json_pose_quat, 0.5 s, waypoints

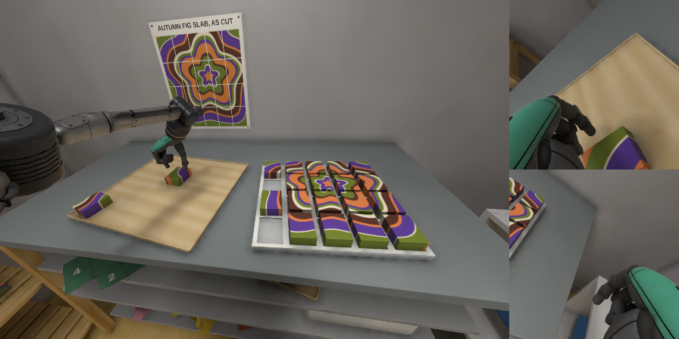R 450 -380 226, 0 1 -100, 100 0 0, 40, tips 15 9 124, 15 84 125, 6 44 74, -9 40 66, -21 39 60. L 628 482 66, 0 0 -100, 3 -100 0, 38, tips 15 -10 124, 15 -83 125, 7 -43 74, -10 -40 66, -21 -39 59. Base. Head 18 21. Camera 180 29 388, 80 29 -53, 30 -95 -6
{"right": {"position": [0.450, -0.380, 0.226], "rotation": [0.001, -0.708, -0.706, -0.003], "gripper": 0.040, "thumb": [0.015, 0.009, 0.124], "index": [0.015, 0.084, 0.125], "middle": [0.006, 0.044, 0.074], "ring": [-0.009, 0.040, 0.066], "little": [-0.021, 0.039, 0.060]}, "left": {"position": [0.628, 0.482, 0.066], "rotation": [0.000, 1.000, 0.013, -0.002], "gripper": 0.038, "thumb": [0.015, -0.010, 0.124], "index": [0.015, -0.083, 0.125], "middle": [0.007, -0.043, 0.074], "ring": [-0.010, -0.040, 0.066], "little": [-0.021, -0.039, 0.059]}, "base": [0.000, 0.000, 0.000], "head": [0.314, 0.367]}

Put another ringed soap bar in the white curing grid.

{"right": {"middle": [0.006, 0.043, 0.074], "ring": [-0.009, 0.040, 0.065]}, "left": {"position": [0.627, 0.481, 0.054], "gripper": 0.043, "thumb": [0.015, -0.006, 0.124], "index": [0.015, -0.087, 0.125], "middle": [0.007, -0.044, 0.074]}}
